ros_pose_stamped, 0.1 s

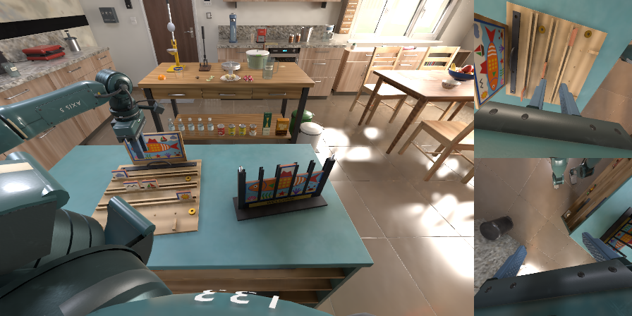R 320 -240 418, 0 0 -100, 0 100 0, 110. L 315 557 219, 0 0 -100, -74 -67 0, 27. Base. Head 34 40. Camera 99 48 583, 63 43 -64, 56 -83 0
right_pose: {position: {x: 0.3198, y: -0.2398, z: 0.4178}, orientation: {x: 0.000, y: 1.000, z: 0.000, w: 0.000}}
right_gripper: {position: 0.1100}
left_pose: {position: {x: 0.3146, y: 0.5573, z: 0.2189}, orientation: {x: -0.913, y: 0.407, z: 0.001, w: 0.002}}
left_gripper: {position: 0.0268}
base: {forward: 0.0000, left: 0.0000, turn_left: 0.000}
head: {pan: 0.599, tilt: 0.700}

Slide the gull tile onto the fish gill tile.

right_pose: {position: {x: 0.3201, y: -0.2396, z: 0.4178}, orientation: {x: 0.000, y: 1.000, z: 0.000, w: 0.000}}
left_pose: {position: {x: 0.2902, y: 0.6072, z: 0.1859}, orientation: {x: -0.911, y: 0.411, z: 0.005, w: 0.004}}
head: {pan: 0.598, tilt: 0.700}
